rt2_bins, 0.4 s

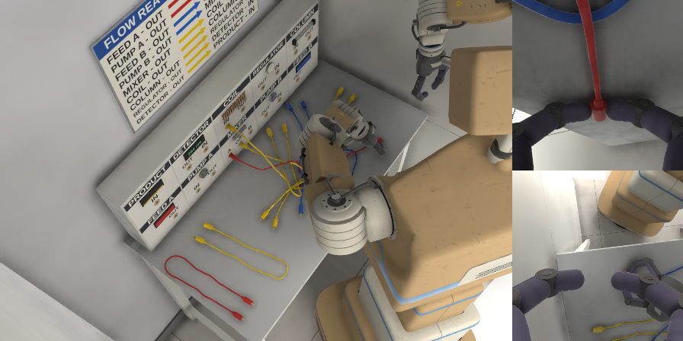R 405 -149 231, -19 -9 -98, -42 91 0, 22, tips 0 -20 130, 0 19 130. L 435 -44 0, 6 -53 -85, 99 11 0, 11, tips 0 15 128, 0 -13 129. Base. Camera -323 472 1390, 50 -8 -86, -31 -95 -9

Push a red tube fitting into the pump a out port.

0 128 128 128 128 128 128 209 128 128 128 128 128 128 128 128 128 128 128 128 218 128 126 129 128 129 128 128 128 128
